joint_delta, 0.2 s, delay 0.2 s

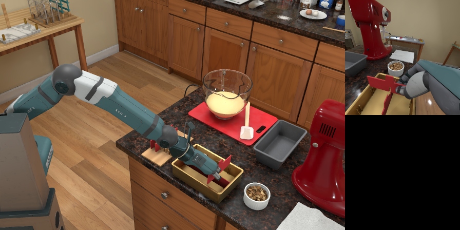R joints 104 42 84 5 49, -85 -718 1007, 36 -44 -82, -78 -62 -1, 0, tips 15 40 124, 21 53 125, 4 55 124. Torso joints 642. Base. Camera -952 -495 1915, 80 -6 -60, -7 -100 1

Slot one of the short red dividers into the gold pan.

R500504500496500500t502510496i499493497m500497499 B500500500
